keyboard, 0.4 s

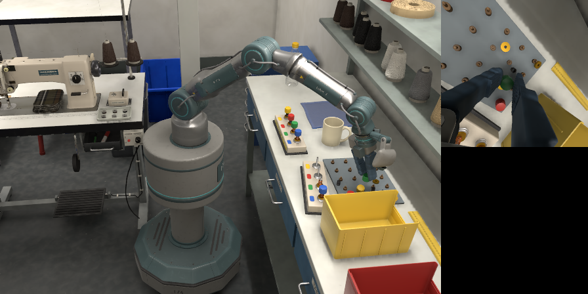R 510 946 1224, 28 96 -8, 48 -21 -85, 24. Camera 1025, 0 56 83, 100 0 0

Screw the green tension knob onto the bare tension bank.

> a97 r24 s11 q2 x8
